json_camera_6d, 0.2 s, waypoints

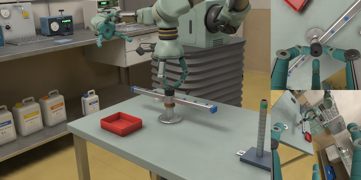R -95 -248 1340, 38 34 -86, -84 -26 -47, 142, tips 0 -82 147, 71 41 147, -71 41 147. L 110 -18 986, 6 95 31, -47 -25 85, 30, tips 0 25 144, 19 -11 143, -19 -11 143. Camera 421, -5 -95 -31
{"right": {"position": [-0.095, -0.248, 1.340], "rotation": [0.380, -0.906, -0.187, -0.843, -0.255, -0.473], "gripper": 0.142, "thumb": [0.000, -0.082, 0.147], "index": [0.071, 0.041, 0.147], "middle": [-0.071, 0.041, 0.147]}, "left": {"position": [0.110, -0.018, 0.986], "rotation": [-0.883, 0.195, -0.428, -0.467, -0.252, 0.848], "gripper": 0.030, "thumb": [0.000, 0.025, 0.144], "index": [0.019, -0.011, 0.143], "middle": [-0.019, -0.011, 0.143]}}

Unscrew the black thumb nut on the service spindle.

{"right": {"position": [-0.095, -0.248, 1.341], "rotation": [0.381, -0.905, -0.187, -0.842, -0.257, -0.474], "gripper": 0.142, "thumb": [0.000, -0.082, 0.147], "index": [0.071, 0.041, 0.147], "middle": [-0.071, 0.041, 0.147]}, "left": {"position": [0.110, -0.004, 0.990], "rotation": [-0.883, 0.193, -0.428, -0.466, -0.252, 0.848], "gripper": 0.041, "thumb": [0.000, 0.026, 0.146], "index": [0.021, -0.013, 0.146], "middle": [-0.021, -0.013, 0.146]}}
